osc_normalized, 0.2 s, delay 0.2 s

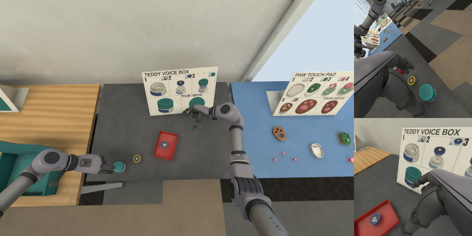R 501 -40 177, -40 51 -76, 87 48 -13, 65, tips 15 -8 124, 25 100 126, 5 43 74, -11 40 66, -27 38 59. L 220 370 173, 0 0 -100, -2 100 0, 93, tips 15 7 124, 25 -101 126, 5 -101 126, -11 -40 66, -27 -38 60. Base. Camera 216 4 933, 36 3 -93, 8 -100 0

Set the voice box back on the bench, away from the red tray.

[-0.010, -0.017, 0.012, 0.000, 0.000, 0.000, -0.34, 0.000, 0.000, 0.000, 0.000, 0.000, 0.000, 0.000, 0.000, 0.000, 0.000, 0.000, 0.000, 0.000, 0.000, 0.000, 0.000, 0.000, 0.000, 0.000, 0.000, 0.000, -0.94, 0.000, 0.000, 0.000, 0.000, 0.000, 0.000, 0.000, 0.000, 0.000, 0.000, 0.000, 0.000, 0.000, 0.000, 0.000, 0.000, 0.000, 0.000]
